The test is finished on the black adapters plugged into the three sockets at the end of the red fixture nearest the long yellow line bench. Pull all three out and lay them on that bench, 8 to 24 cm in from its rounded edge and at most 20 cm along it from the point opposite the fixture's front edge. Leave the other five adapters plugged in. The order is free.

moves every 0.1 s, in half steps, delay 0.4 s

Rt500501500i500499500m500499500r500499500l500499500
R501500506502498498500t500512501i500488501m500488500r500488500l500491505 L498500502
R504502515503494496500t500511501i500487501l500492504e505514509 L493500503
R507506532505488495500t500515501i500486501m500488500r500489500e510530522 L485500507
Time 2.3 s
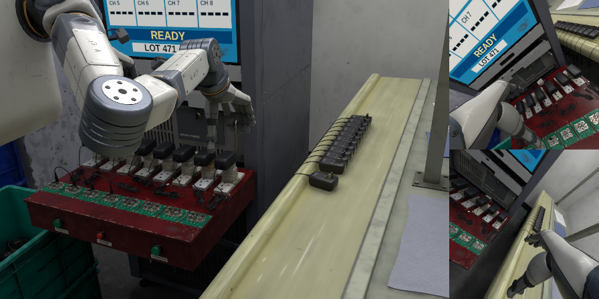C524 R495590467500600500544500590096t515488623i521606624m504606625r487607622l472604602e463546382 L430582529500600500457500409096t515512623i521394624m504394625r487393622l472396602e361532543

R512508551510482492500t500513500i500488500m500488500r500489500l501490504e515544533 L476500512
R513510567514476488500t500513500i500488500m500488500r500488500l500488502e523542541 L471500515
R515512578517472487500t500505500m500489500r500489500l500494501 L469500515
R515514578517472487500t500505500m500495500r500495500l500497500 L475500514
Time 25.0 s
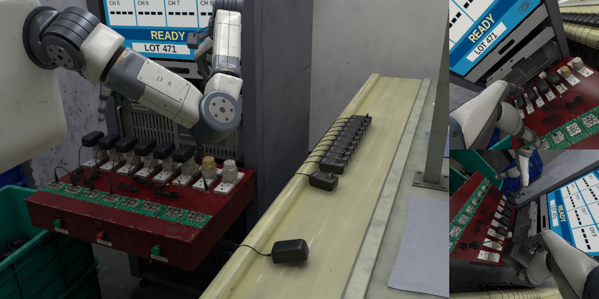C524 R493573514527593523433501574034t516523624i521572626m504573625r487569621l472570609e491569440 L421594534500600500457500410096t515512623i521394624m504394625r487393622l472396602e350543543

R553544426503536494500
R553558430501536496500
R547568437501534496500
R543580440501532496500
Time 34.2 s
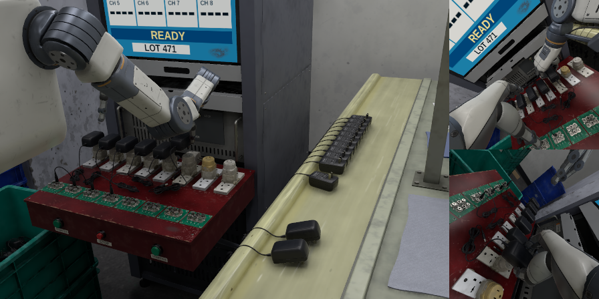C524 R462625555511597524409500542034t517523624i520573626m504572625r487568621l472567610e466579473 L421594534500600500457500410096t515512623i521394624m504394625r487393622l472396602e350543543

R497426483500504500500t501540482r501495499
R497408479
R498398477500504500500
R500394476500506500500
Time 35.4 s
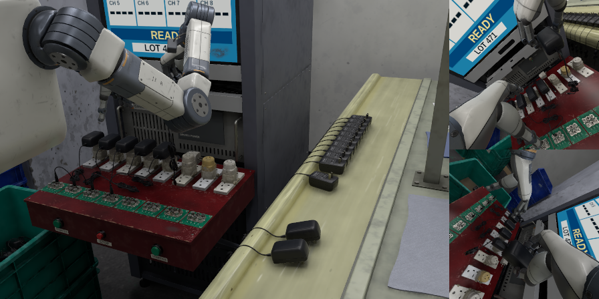C524 R466579541516596525415500553034t517524624i520573626m504572625r487568622l472567610e476574469 L421594534500600500457500410096t515512623i521394624m504394625r487393622l472396602e350543543

R577498432503530492500
R579500432503532492500
R579500432505530493500e500506431
R576508434505530493500e491512436
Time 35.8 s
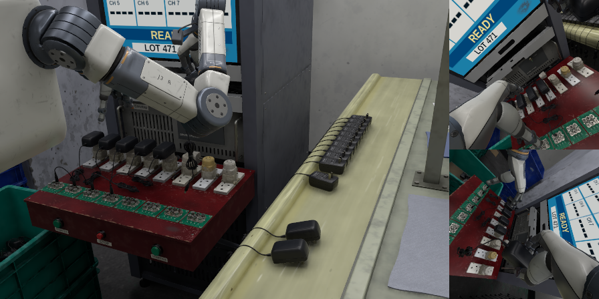C524 R482573526525594524428501570034t517524624i520573626m504572625r487568622l472567610e487571454 L421594534500600500457500410096t515512623i521394624m504394625r487393622l472396602e350543543

R576518434503532492500e484516438
R574532438503532494500
R571544439503534494500
R566558444501534494500t500540483
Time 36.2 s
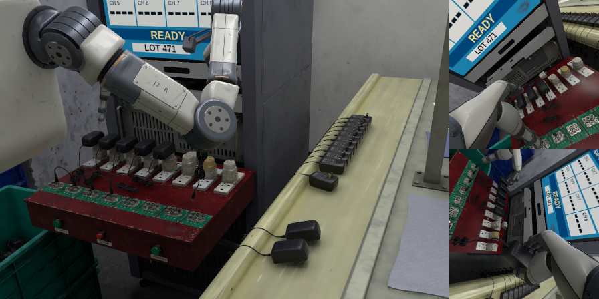C524 R500573512535591521447501585034t517524624i520573626m504572625r487568622l472567610e489572438 L421594534500600500457500410096t515512623i521394624m504394625r487393622l472396602e350543543

R561568452501532496500
R554578459501530496500
R549588462500528498500
R542590467500526498500
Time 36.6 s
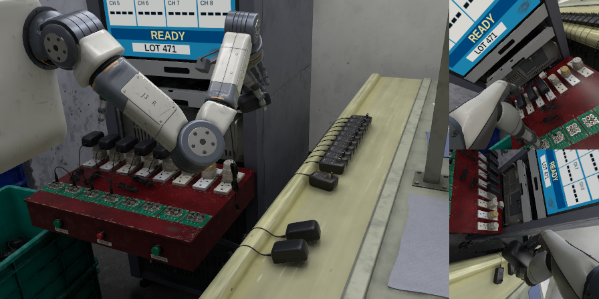C524 R516581498542590514470500595034t517524624i520573626m504572625r487568622l472567610e484576425 L421594534500600500457500410096t515512623i521394624m504394625r487393622l472396602e350543543

R542594469500528498500
R542592469500528498500
R540592468500526498500e462522510
R540592468501526496500e467522517
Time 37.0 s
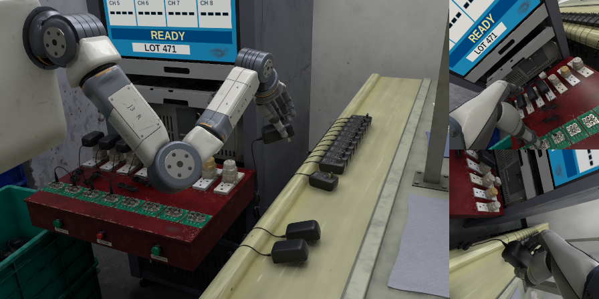C524 R528599488546589504491500600034t516524624i520573626m504572625r487569622l472567610e474583419 L421594534500600500457500410096t515512623i521394624m504394625r487393622l472396602e350543543

R540592470501526496500e476518520
R537586476500520498500e488512520
R530578481500514498500
R520564487
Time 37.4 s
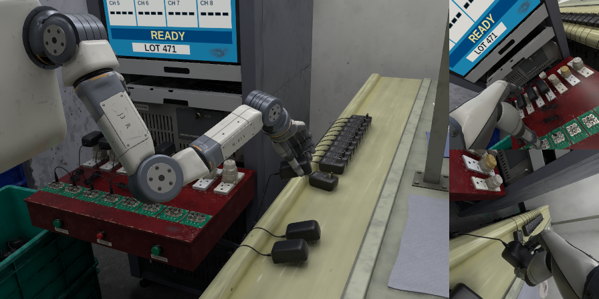C524 R537619481547588494512500599034t516524624i520573626m504572625r487569622l472567610e466588418 L421594534500600500457500410096t515512623i521394624m504394625r487393622l472396602e350543543

R513546494500502500500
R509532497
R506524499
R502512498
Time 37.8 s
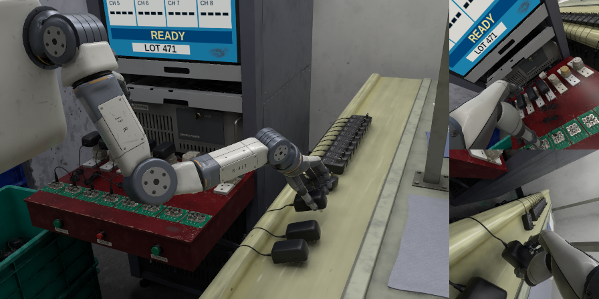C524 R544638475547588488525500597034t516524624i520573626m504572625r487569622l472567610e462591422 L421594534500600500457500410096t515512623i521394624m504394625r487393622l472396602e350543543

hold
hold
R500504500
hold
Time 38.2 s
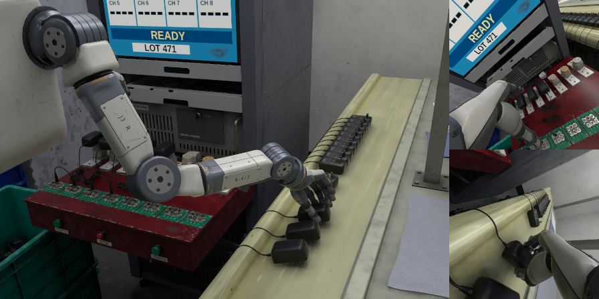C524 R546644474547587488525500597034t515524624i520572626m504573625r487569622l472567610e464590424 L421594534500600500457500410096t515512623i521394624m504394625r487393622l472396602e350543543

hold
hold
hold
hold
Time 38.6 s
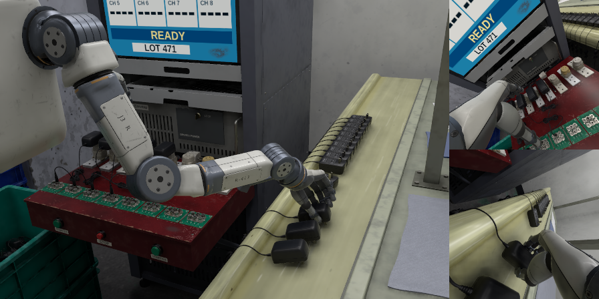C524 R546644474547587488525500597034t515524624i520572626m504573625r487569622l472567610e464590424 L421594534500600500457500410096t515512623i521394624m504394625r487393622l472396602e350543543

hold
Rt502538485i500476493m500487496
R498502500t500519495i500488498m500494499r500497499
R498500500t500499500i500501500m501500500r500501500
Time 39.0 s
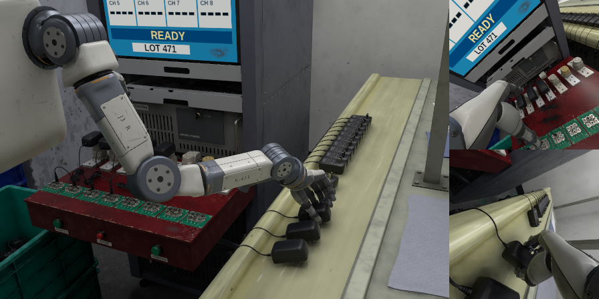C524 R546644474547587488525500597034t515524624i520572626m504573625r487569622l472567610e464590424 L421594534500600500457500410096t515512623i521394624m504394625r487393622l472396602e350543543

Rt500498500i500502500m500502500r500503500l500503500
Rt500496500i500504500m500504500r500505500l500505500
Rt500488499i500511499m500511499r500511500l500513500
R500498500m500511499r501510500l500513499
R500488502t500494500i500504500m500504500l500510499
R500472502i501498500m500498500r500502500
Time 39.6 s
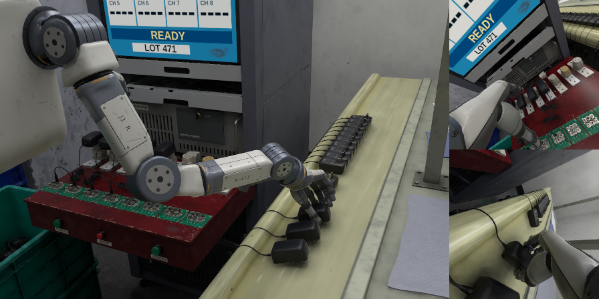C524 R546644474547588488525500597039t515521624i520575626m504574626r487571622l472568610e464590423 L421594534500600500457500410096t515512623i521394624m504394625r487393622l472396602e350543543

R500446500t500502500
R496424501t500495500i500505500m500505500r500507500l500507500
R485410507t500483500i500517500m500517500r500517500l500517496e499498492
R473406516l500515496
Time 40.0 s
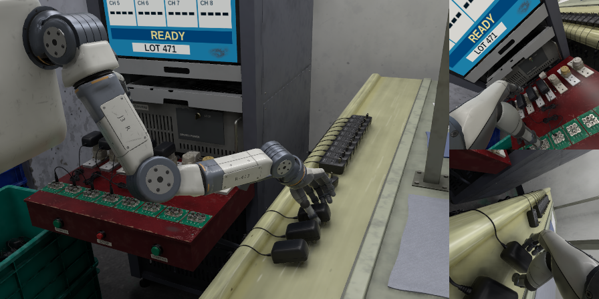C524 R546642474547588488525500597058t515511624i520583625m504584625r488581622l472582609e464590423 L421594534500600500457500410096t515512623i521394624m504394625r487393622l472396602e350543543

R462414520r500511499
R460430521
R469452517i500501500
R480470511
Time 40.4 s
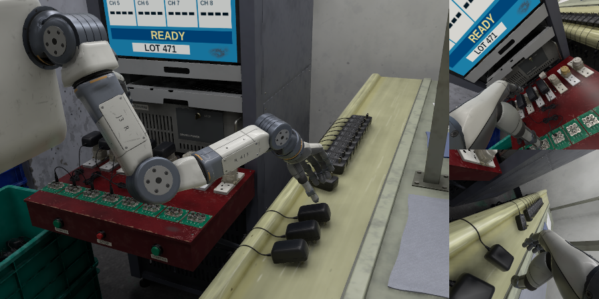C524 R544625475547587488525500597075t515502624i521592626m504592626r487592622l472594607e464590421 L421594534500600500457500410096t515512623i521394624m504394625r487393622l472396602e350543543

R491486505
hold
hold
hold
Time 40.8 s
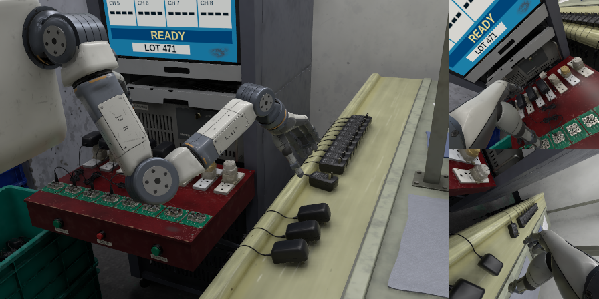C524 R537611479547587488526500597089t515495624i521598625m504598625r487599621l472599605e464590421 L421594534500600500457500410096t515512623i521394624m504394625r487393622l472396602e350543543

hold
hold
hold
hold
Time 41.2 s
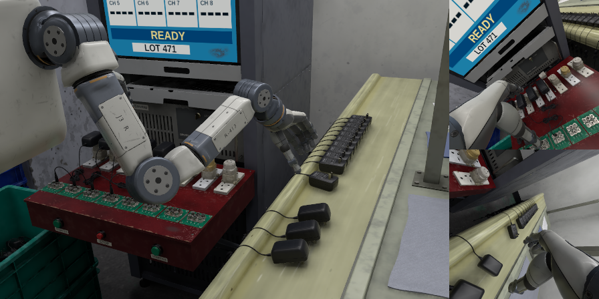C524 R536610479547588488526500597089t515495624i521599625m504598625r487599621l472599605e464590421 L421594534500600500457500410096t515512623i521394624m504394625r487393622l472396602e350543543

hold
hold
hold
hold
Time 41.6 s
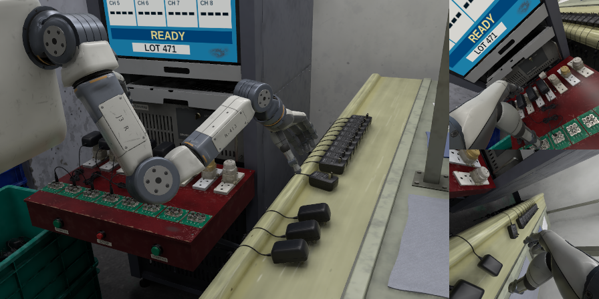C524 R536610479547588488526500597089t515495624i521599625m504598625r487599621l472599605e464590421 L421594534500600500457500410096t515512623i521394624m504394625r487393622l472396602e350543543

hold
hold
hold
hold
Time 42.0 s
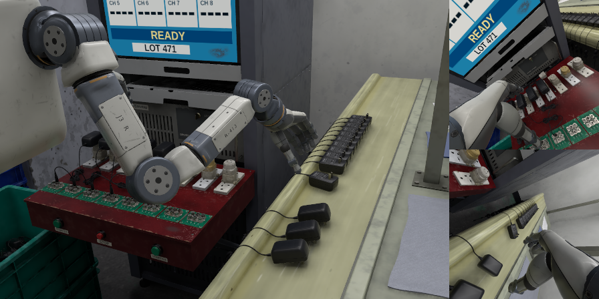C524 R536610479547588488526500597089t515495624i521599625m504598625r487599621l472599605e464590421 L421594534500600500457500410096t515512623i521394624m504394625r487393622l472396602e350543543

done
